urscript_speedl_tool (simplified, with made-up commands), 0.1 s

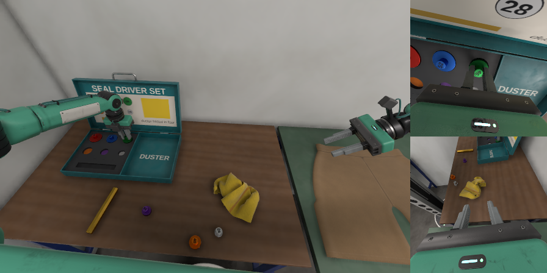R 392 422 347, -82 57 0, 0 0 100, 40. L -382 629 580, 0 100 0, 100 0 -8, 19. Base. Head 5 47. Camera 682, 0 74 68, 100 0 0

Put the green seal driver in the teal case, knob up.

right: speedl(in_tool([0.000, 0.000, 0.000, 0.00, 0.00, 0.00]), a=5)
right: rq_move(161)
left: speedl(in_tool([0.000, 0.001, 0.018, 0.00, 0.00, 0.00]), a=5)
left: rq_move(255)
set_base([0.000, 0.000, 0.00])
set_head([0.00, 0.00])
